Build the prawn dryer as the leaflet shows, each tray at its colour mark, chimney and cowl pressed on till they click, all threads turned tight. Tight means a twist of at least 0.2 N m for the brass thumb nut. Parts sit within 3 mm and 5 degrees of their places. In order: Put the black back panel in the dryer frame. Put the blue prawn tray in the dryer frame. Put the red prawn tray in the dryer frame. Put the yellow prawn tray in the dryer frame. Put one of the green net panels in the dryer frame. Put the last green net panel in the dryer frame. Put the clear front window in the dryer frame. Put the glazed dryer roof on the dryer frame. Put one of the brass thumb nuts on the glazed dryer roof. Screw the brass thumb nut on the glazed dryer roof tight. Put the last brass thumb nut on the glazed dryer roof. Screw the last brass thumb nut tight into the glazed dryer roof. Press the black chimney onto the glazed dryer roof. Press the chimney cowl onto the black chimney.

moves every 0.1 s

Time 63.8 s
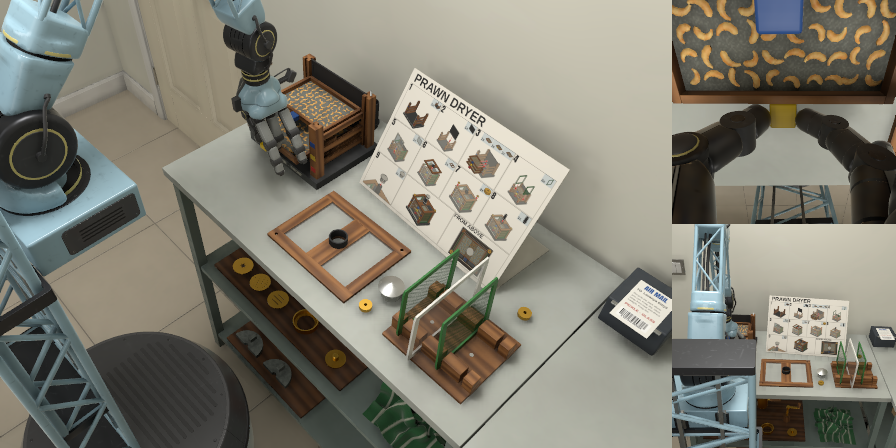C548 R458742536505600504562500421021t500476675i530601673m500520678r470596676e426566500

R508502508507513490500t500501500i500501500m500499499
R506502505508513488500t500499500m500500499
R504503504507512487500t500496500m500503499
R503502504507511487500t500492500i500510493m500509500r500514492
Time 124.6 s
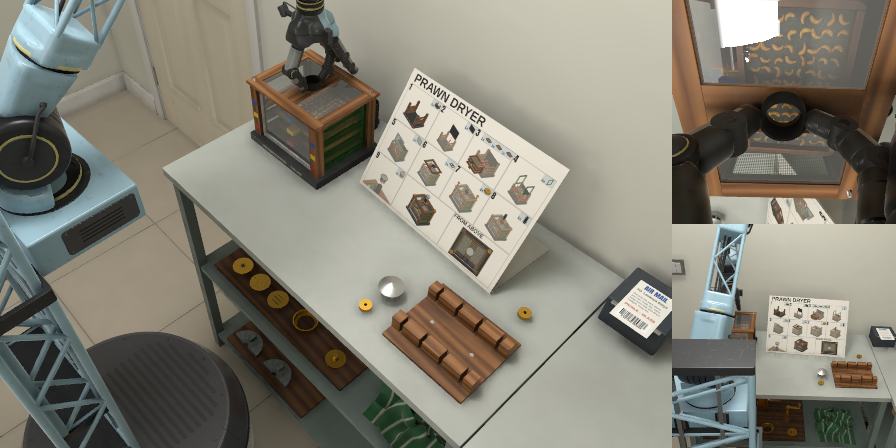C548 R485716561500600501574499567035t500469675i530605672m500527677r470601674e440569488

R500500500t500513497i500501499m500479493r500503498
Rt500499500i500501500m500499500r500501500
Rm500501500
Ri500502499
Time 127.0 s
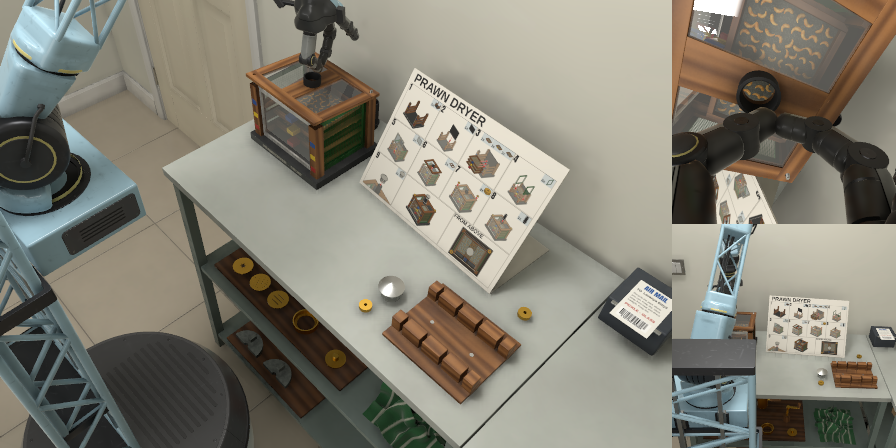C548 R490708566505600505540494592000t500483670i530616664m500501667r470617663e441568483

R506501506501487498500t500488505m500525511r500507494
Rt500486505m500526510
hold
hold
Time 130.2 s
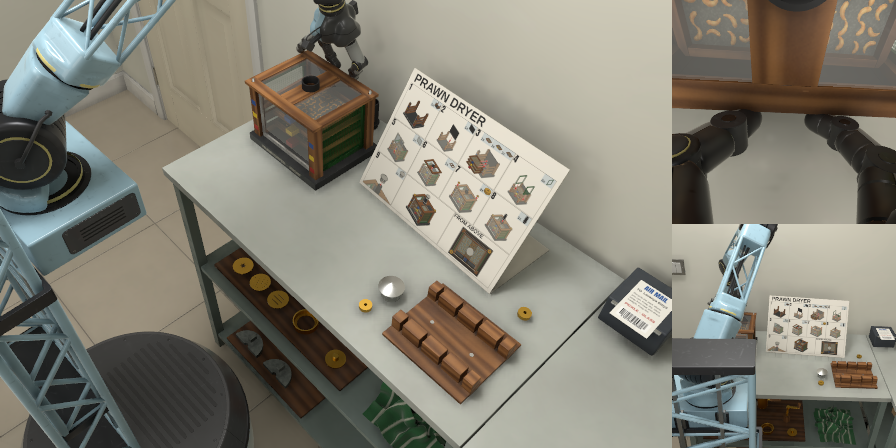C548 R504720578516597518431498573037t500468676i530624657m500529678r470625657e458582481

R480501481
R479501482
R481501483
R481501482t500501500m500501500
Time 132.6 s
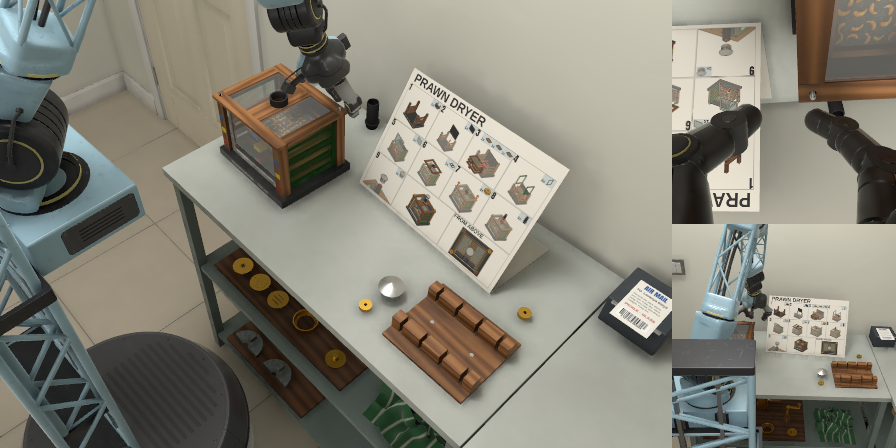C548 R504710527534591522446499584037t500468676i530624657m500529678r470625657e432556461

R523509439499509503500e507501474
R519511441498509506500e513505471
R517515441496508510500e518509470
R515518440495508514500e522513472
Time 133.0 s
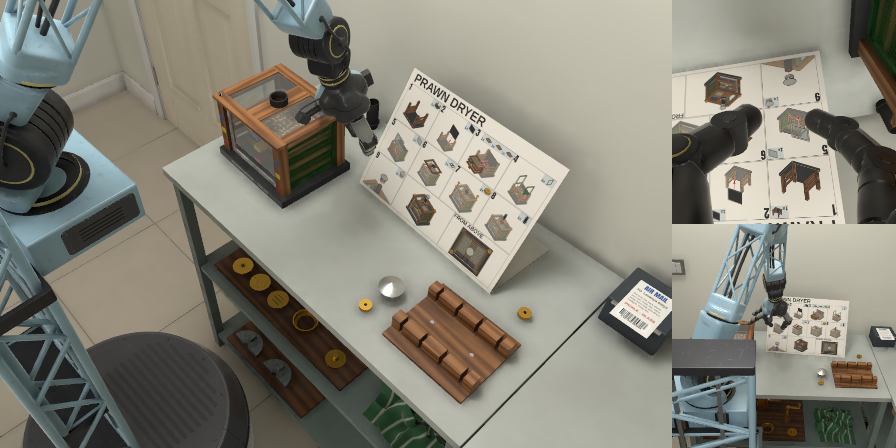C548 R512716502526595515457497590037t500468676i530624657m500529678r470625657e437558449

R513521440495508515500
R511524440495508514500
R508527439495509512500
R505529440496509510500
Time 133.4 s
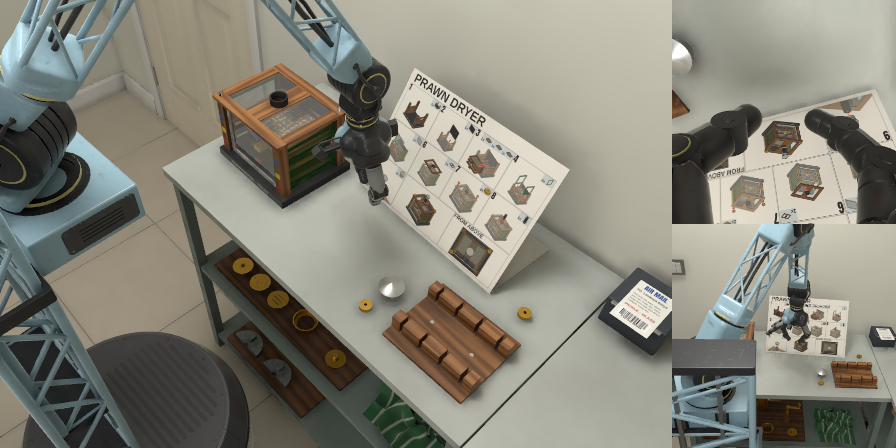C548 R516726477509599507469496595037t500468676i530624657m500529678r470625657e447566437

R502531441496509507500
R499533442497509505500
R497534443497509503500
R496535443497509503500
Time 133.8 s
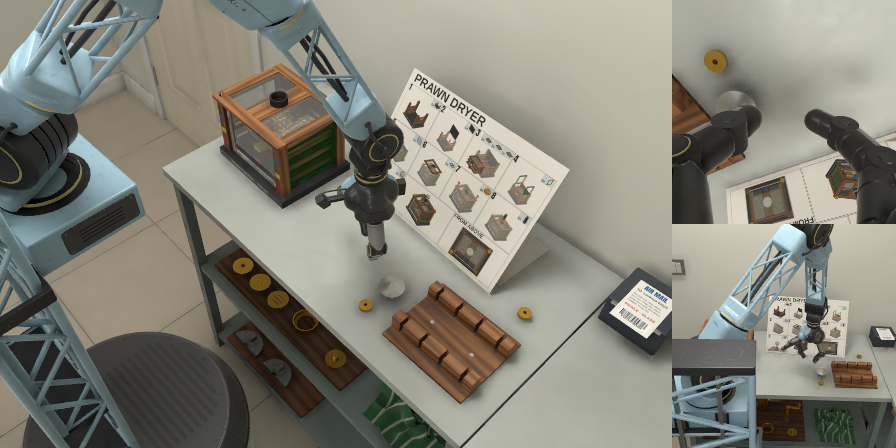C548 R516740452503600503482498598037t500468676i530624657m500529678r470625657e455573427

R496535443497509502500
R496535445498508502500
R497524462498505501500
R498510484
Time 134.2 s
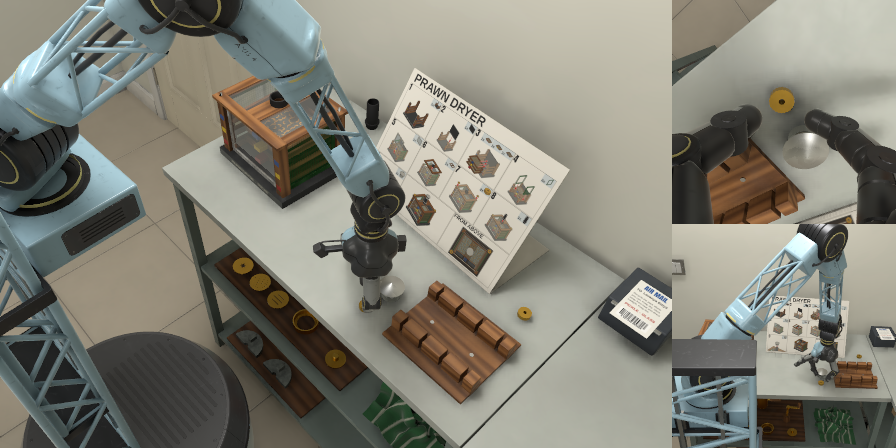C548 R515752433500600500491500600037t500468676i530624657m500529678r470625657e460581419

hold
hold
hold
R500499500500501500500
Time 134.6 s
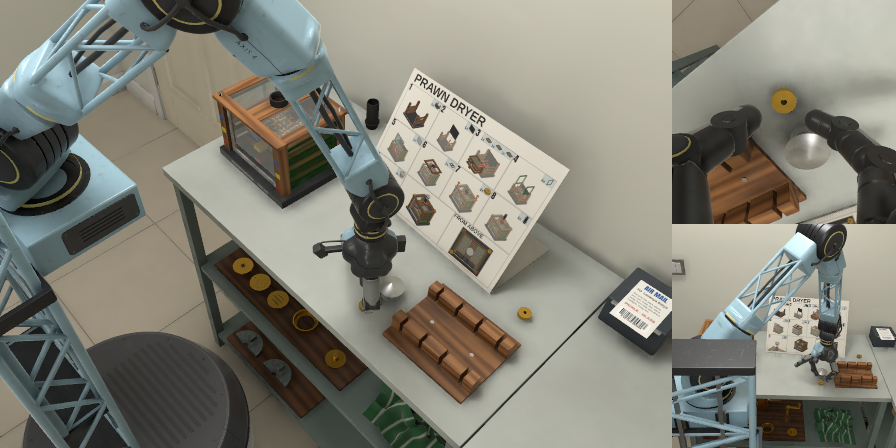C548 R515752433500600500491500600037t500468676i530624657m500529678r470625657e461581420

R500502501
R501511500
R501519500
R500521500
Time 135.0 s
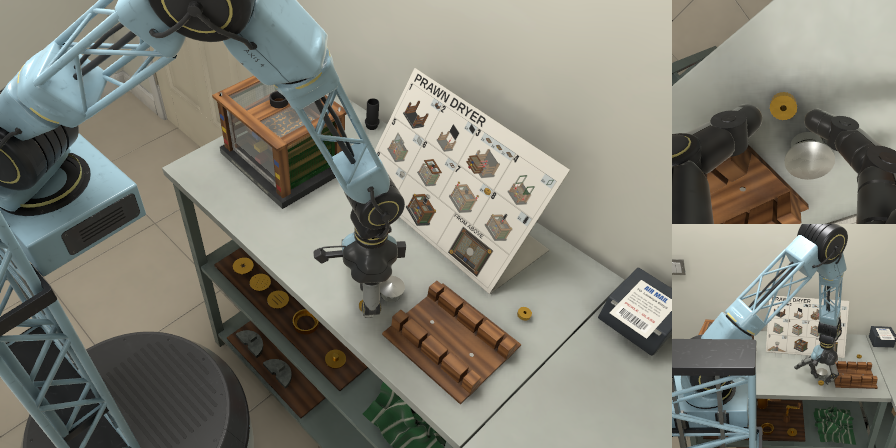C548 R515757433500600500492500600037t500468676i530624657m500529678r470625657e463584420

R500517500500500499500
R500509500
hold
hold
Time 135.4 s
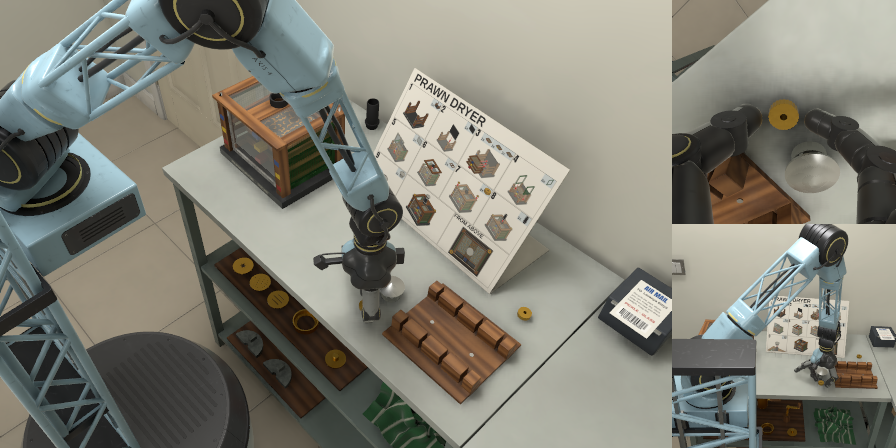C548 R515761433501600500492500600037t500468676i530624657m500529678r470625657e466587421

R500500500
R500501500
R500503500
R500504500
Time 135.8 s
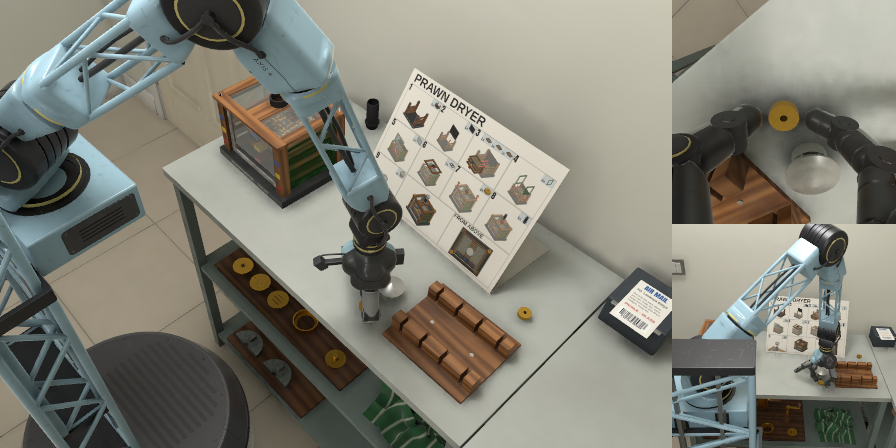C548 R515761433501600500492500600037t500468676i530624657m500529678r470625657e466587421

R500504500
R500500500
hold
hold
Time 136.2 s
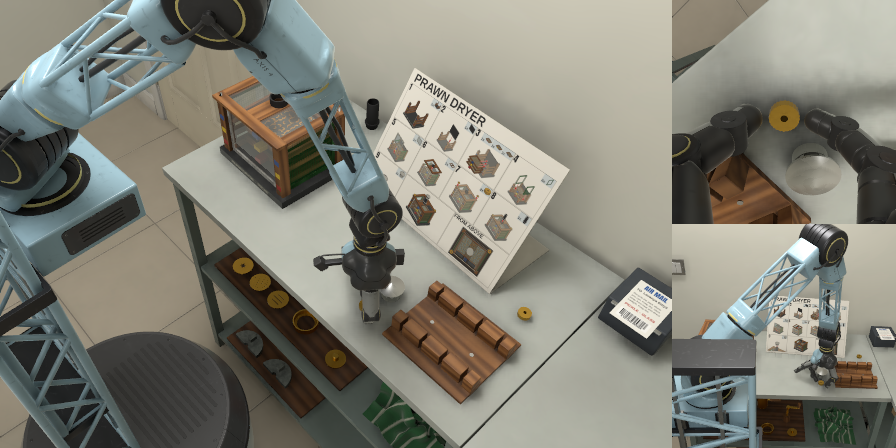C548 R515761433501600500492500600037t500468676i530624657m500529678r470625657e466587421

hold
hold
Rt500501500
Rt500503500m500498500
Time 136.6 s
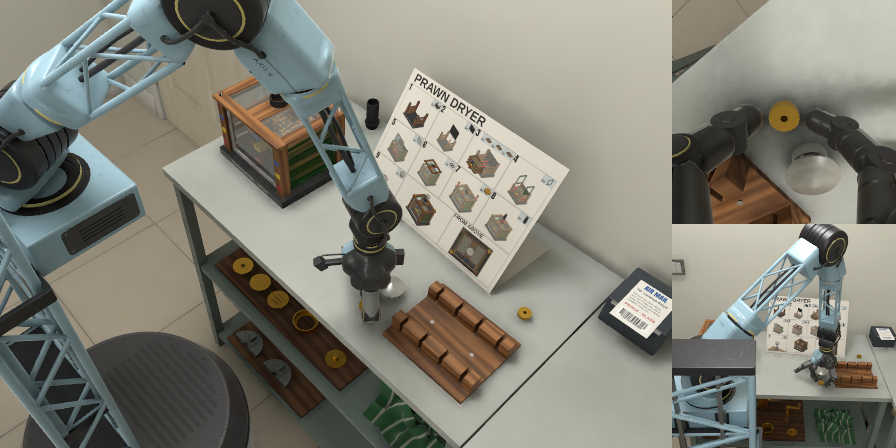C548 R515761433501600500492500600037t500469676i530624657m500529678r470625657e466587421

Rt500505499i500499501m500493498r500499501
Rt500512496i500495504m500482494r500496504
R500501500t500519494i500493506m500473490r500492507
Rt500514496i500492506m500481494r500491507
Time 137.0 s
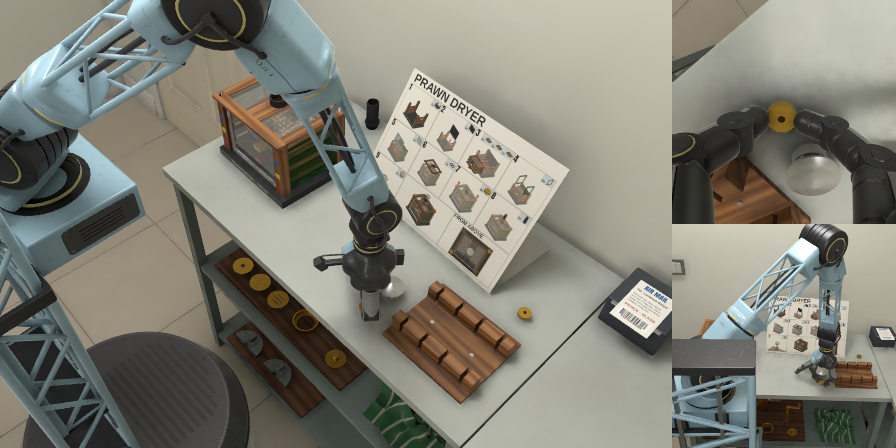C548 R515762433501600500492500600020t500475674i530621660m500518675r470622660e467588421

R500500500t500515495i500492506m500480492r500492507
Ri500492506m500479492r500492506
Rt500516495i500492505m500477491r500492505
Ri500492505r500492505
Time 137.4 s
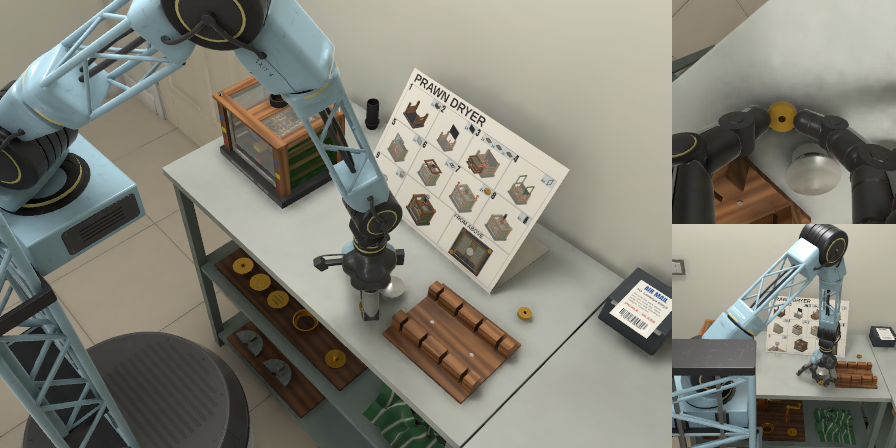C548 R515761433501600500492500600019t500476674i530610668m500518676r470609669e466588421

Ri500492505r500493504
Rt500516494i500492505r500492505
R500498500i500492504m500477490r500492504
R500489500i500491504
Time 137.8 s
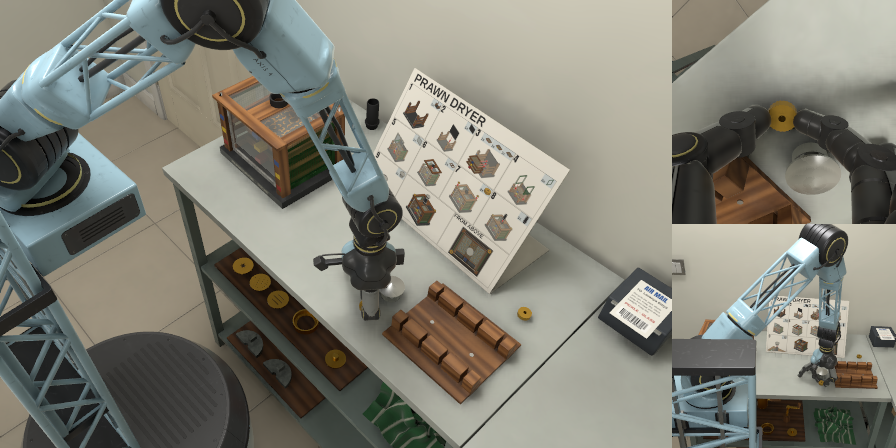C548 R515761433501600500492500600019t500476675i530600673m500518676r470600674e466587421

R500478504500499500500
R500468513500497500500i500495503r500496502
R501465526500494500500
R502467541500491500500
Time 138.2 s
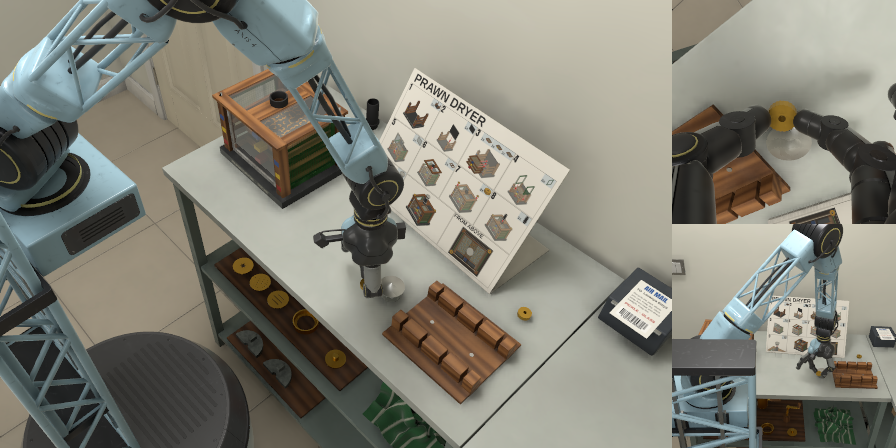C548 R515748441501600500486500599019t500476675i530595676m500518676r470596676e460580422

R502471552500489501500
R502472556500488501500
R503472556500487501500
R503472556500487500500
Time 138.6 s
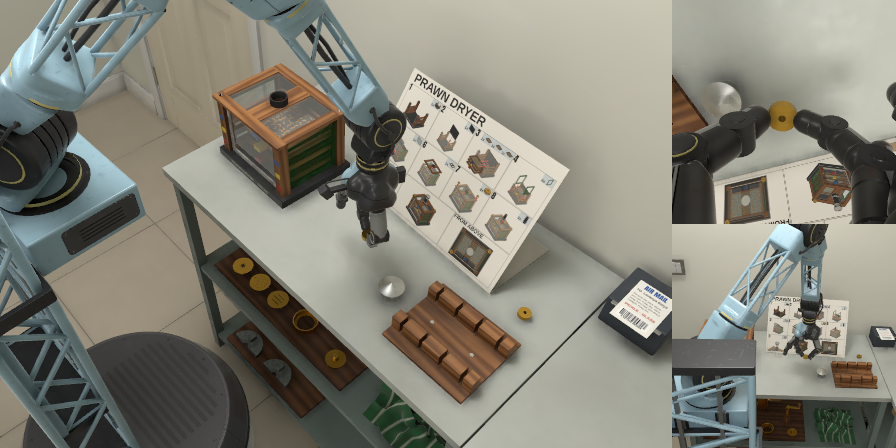C548 R516736464501600500468501595019t500476675i530594677m500518676r470595676e456573432

R503473556501488500500
R503472555501488500500
R502472555500488500500
R501473556500487500500
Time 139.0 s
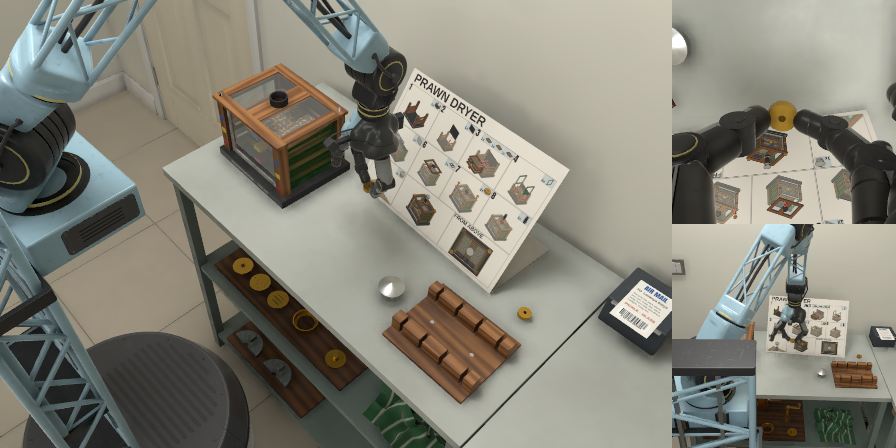C548 R517725487501600500452501588019t500476675i530594677m500518676r470595676e453570441

R499474557500487501500
R494476556501487501500
R489478557501488500500
R483481557500488500500
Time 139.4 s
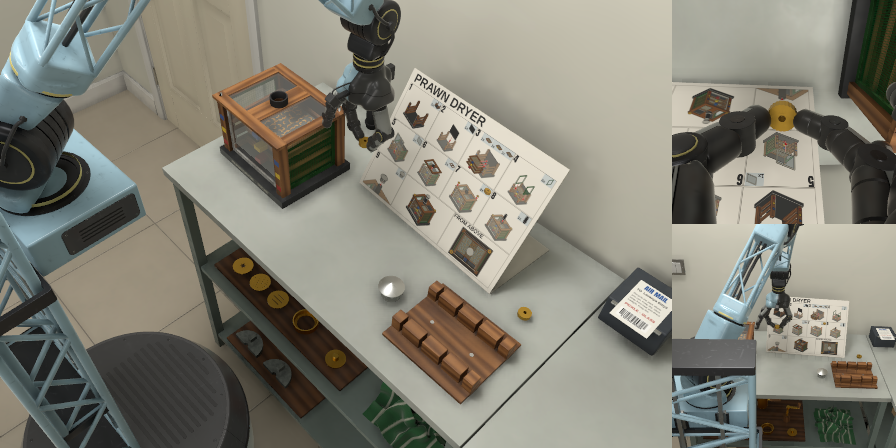C548 R514715510501600500437500578019t500476675i530594677m500518676r470595676e451569449

R479485556500487500500
R476488556501487500500e498500520
R475490551501488500500e499501519
R478497543500491500500e501503518
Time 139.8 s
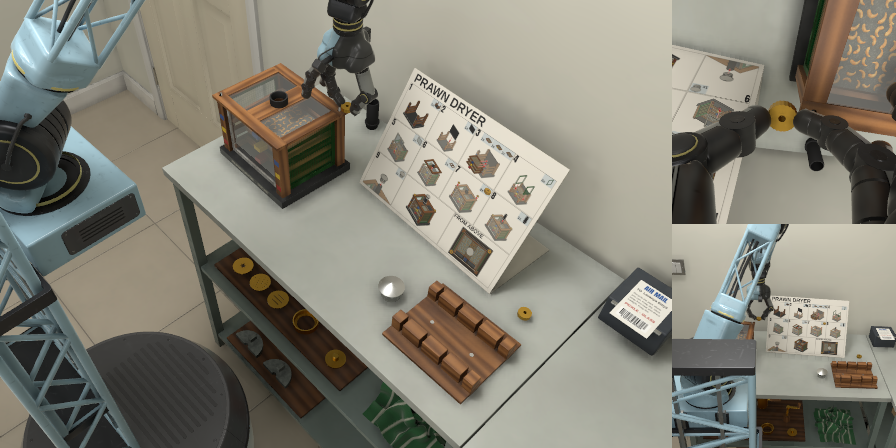C548 R504710533501600500424500565019t500476675i530594677m500518676r470595676e450568458

R483502532500493500500
R492503516
R498500504
hold
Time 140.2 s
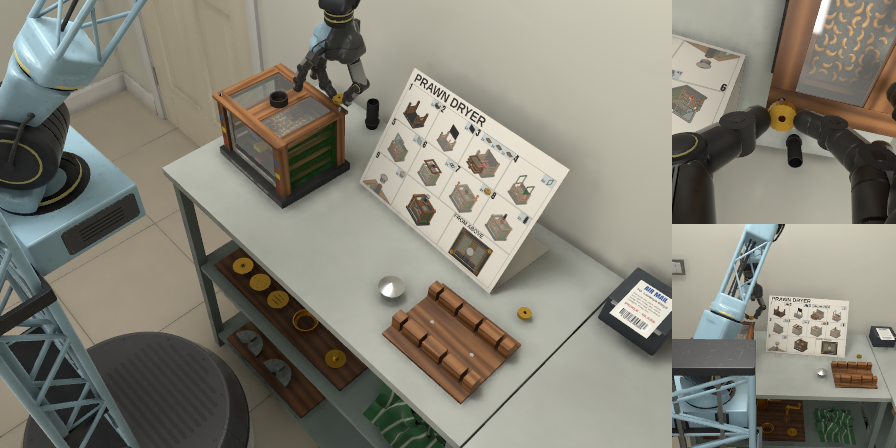C548 R500711539501600500421500562019t500476675i530594677m500518676r470595676e451569463

R500500500
R500502500
R501507499
R501510499
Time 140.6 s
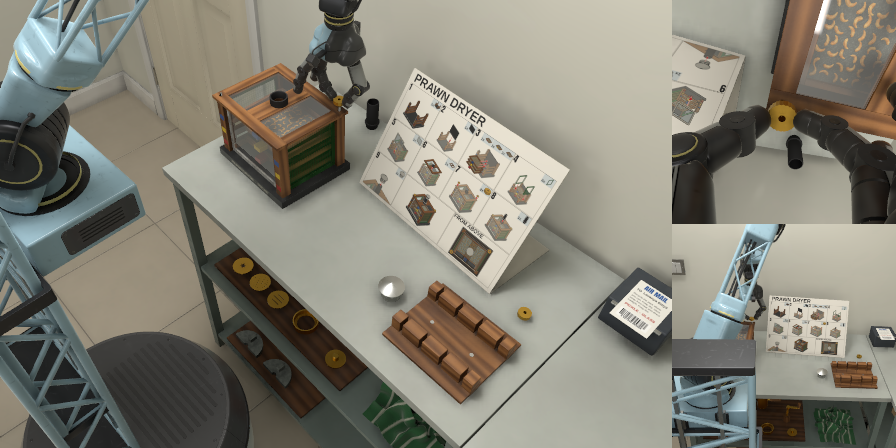C548 R501713538501600500422500562019t500476675i530594677m500518676r470595676e451570463

hold
R500502500
hold
R500500500
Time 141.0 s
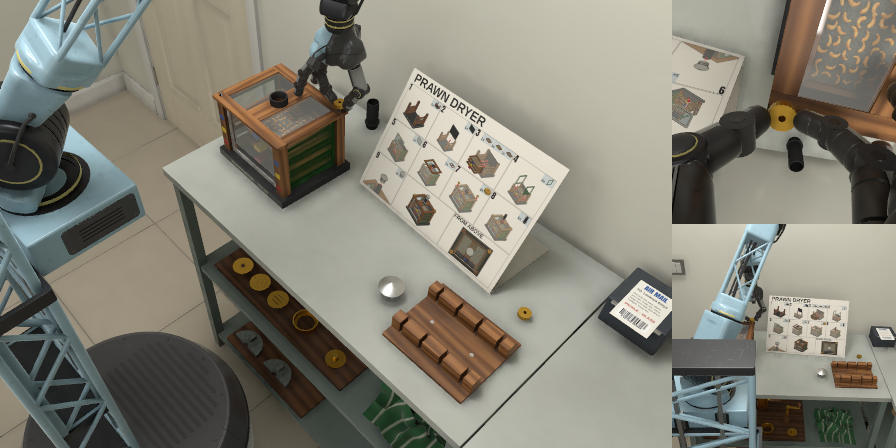C548 R501714538501600500422500562019t500476675i530594677m500518676r470595676e452571463

hold
R500501500
R500502500
R500503500
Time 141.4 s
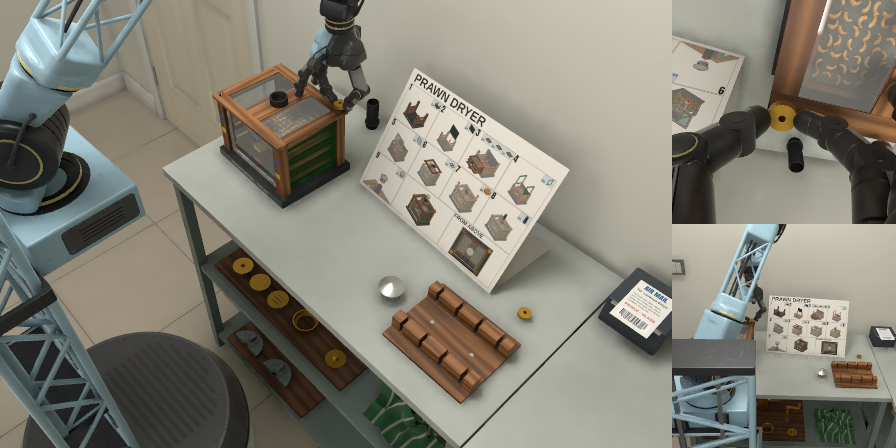C548 R501715538500600500422500562019t500476675i530594677m500518676r470595676e452571464

R500502500
R500499500
hold
R500500500t500517494m500476490r500499500
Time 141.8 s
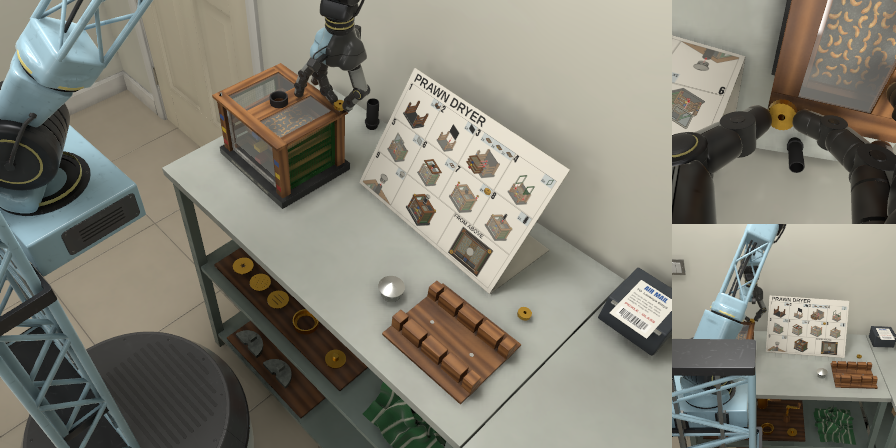C548 R501715538501600500422500562018t500477674i530594677m500518676r470595676e452571464

hold
hold
hold
R500500500
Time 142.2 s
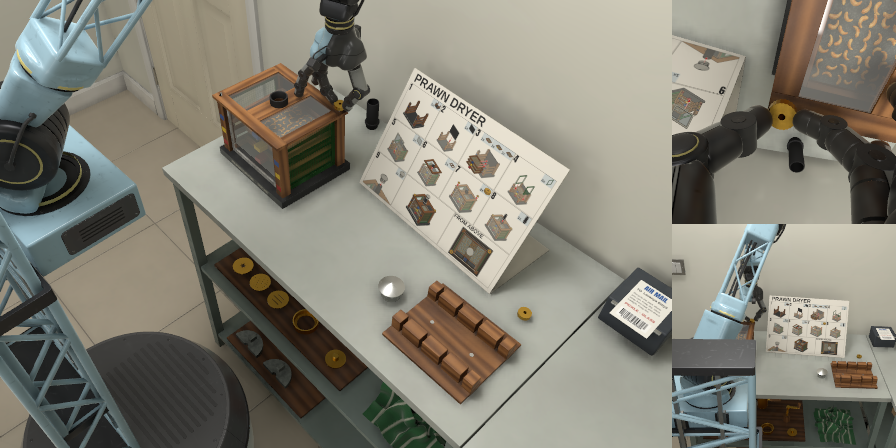C548 R501714538501600500422500562017t500478674i530594677m500518676r470594676e452571464

R500499500
hold
Rt500514495
R500502500t500508498i500501499m500494499r500501500
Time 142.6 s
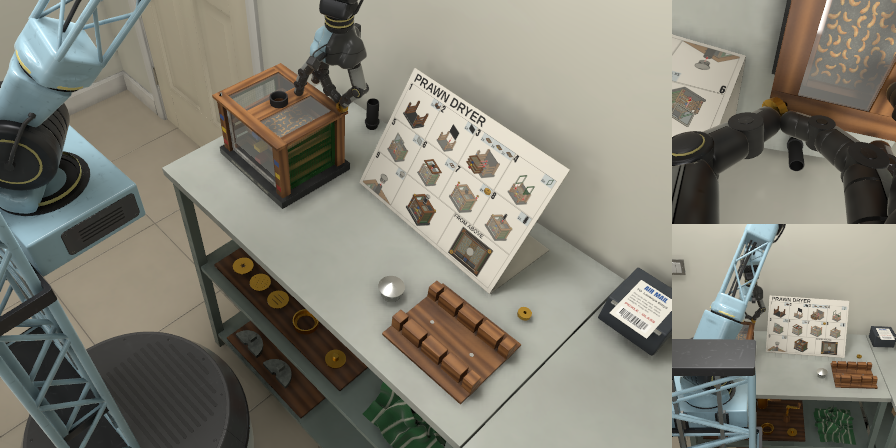C548 R501714538501600500422500562000t500486672i530594677m500506672r470594676e452571463

Rt500505499m500497500
R500501500t500501501m500502502
R500493498t500497502i500503499m500506503r500502499
R500485493500501501500i500505498r500504498
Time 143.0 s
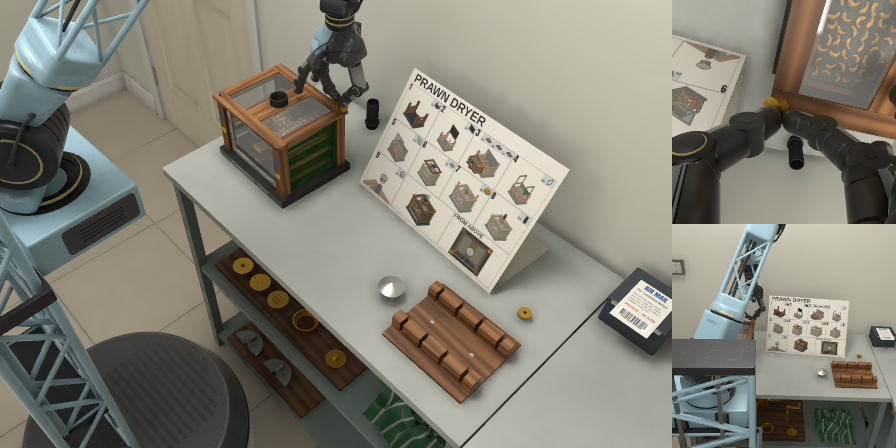C548 R501712538501600500422500562002t500485673i530596675m500510675r470596676e451570463

R503489473500506500500i500506497m500504502r500506497
R506501451500511500500t500494502i500527483m500508503r500527482
R507511440500513500500
R505508459500509500500i500519487r500521485
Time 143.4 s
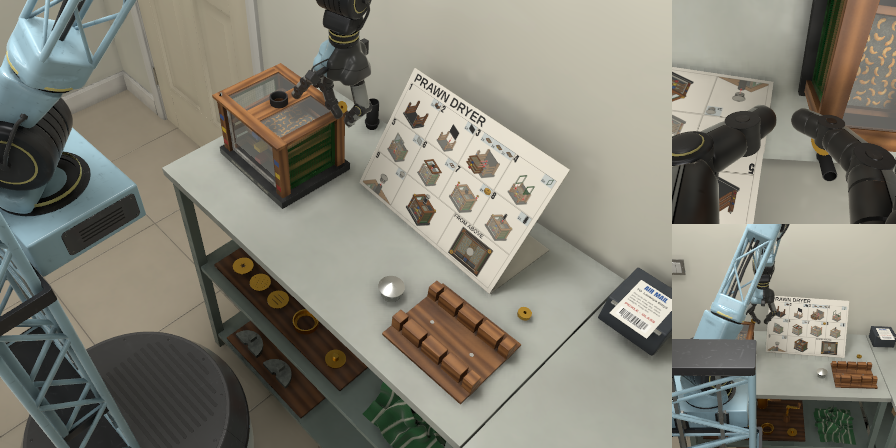C548 R503712519501600501431500573014t500480675i530620661m500518678r470620661e447566455

R502503485i500508494
hold
R500500500500500500500t500499500m500501500
R500499501501509501500t500495500i500501499m500505500
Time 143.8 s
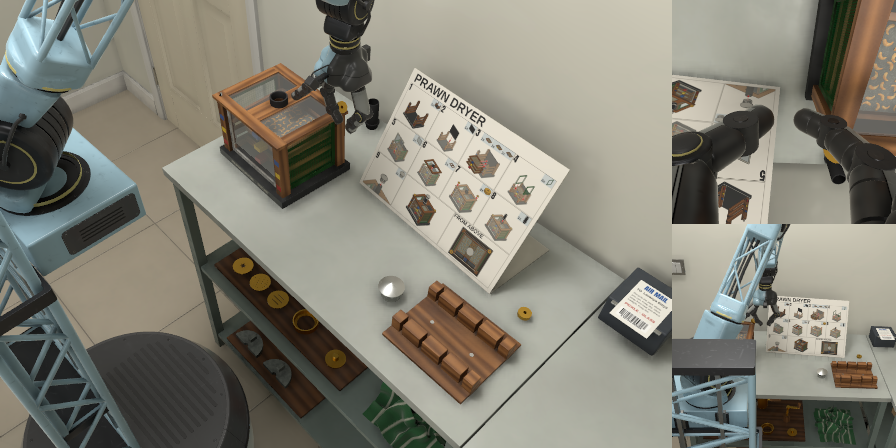C548 R503713518501600501433500574017t500479676i530623659m500519678r470625657e447565453

R500498505503520503500t500492500i500502498m500508500
R501498510504527505500t500489500m500511500
R501498509504530505500
R501497508503530506500
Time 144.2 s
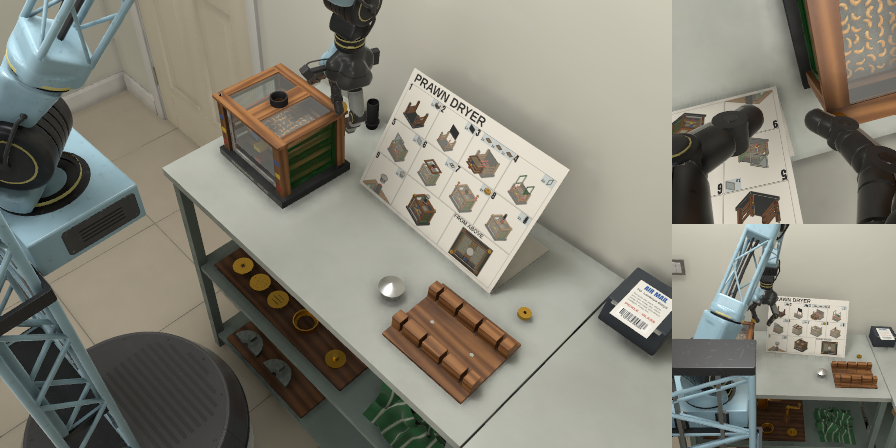C548 R504712521496600506462493592036t500470676i530623659m500529678r470625657e447565454

R500497509503529506500
R501498509503529506500
R501498508503529506500
R501497508503529507500
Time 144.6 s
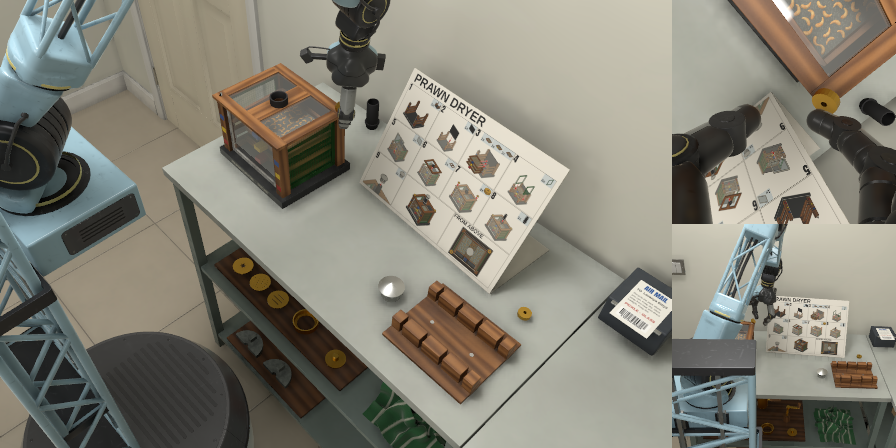C548 R504711525491599514509487599040t500467676i530623659m500531678r470625657e447565456

R501497508502529508500
R501498508502529509500
R500498509501528509500
R500498509501528509500
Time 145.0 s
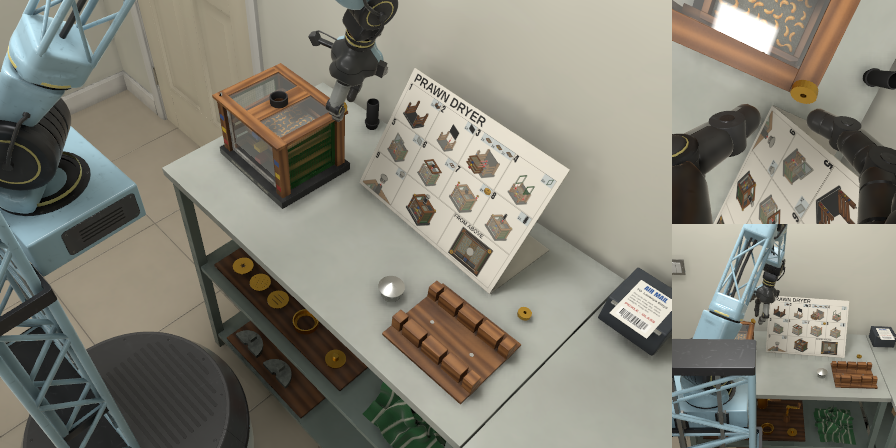C548 R504709529486597520550489586040t500467676i530623659m500531678r470625657e447566458

R501498509501528510500
R501498508501528510500
R501498508500528510500
R500498506500520507500
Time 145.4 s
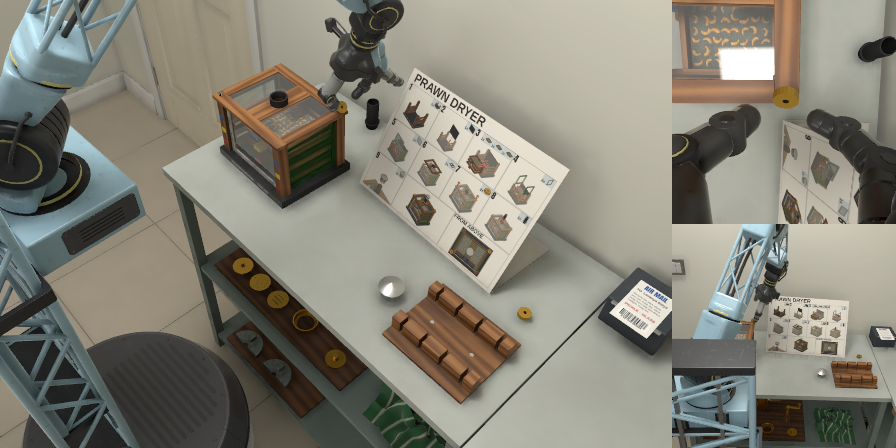C548 R504709532482594527581498559040t500467676i530623659m500531678r470625657e448567460

R500499503501509503500
hold
hold
Ri500502498m500499500
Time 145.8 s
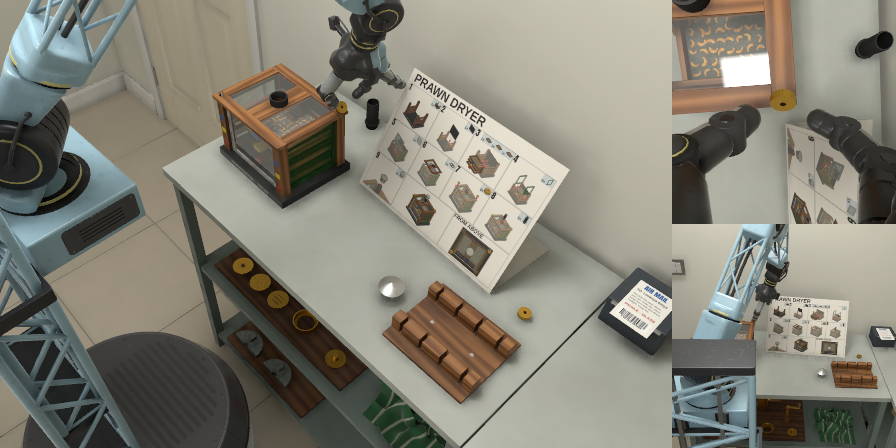C548 R505708533482594529583499556040t500467676i530623659m500531678r470625657e448567460

R499501501501498501500t500501500m500497500
R499503501502495502500t500500501m500499500
R499505502503494503500t500502500m500497499
R499506502503494503500t500501500i500504496m500501500
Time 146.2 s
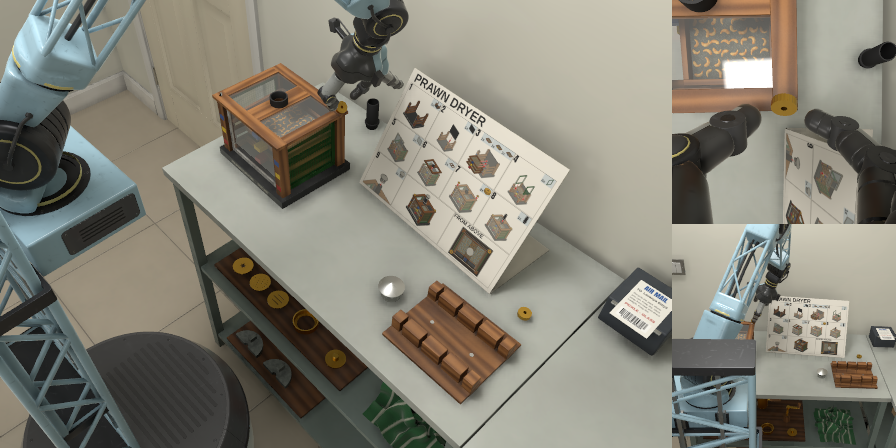C548 R504710533477593530579499561037t500468676i530622660m500528678r470625657e451569459

R498505502503494503500m500501500
R499505502504494503500
R499505502504495504500
R499506502504496504500
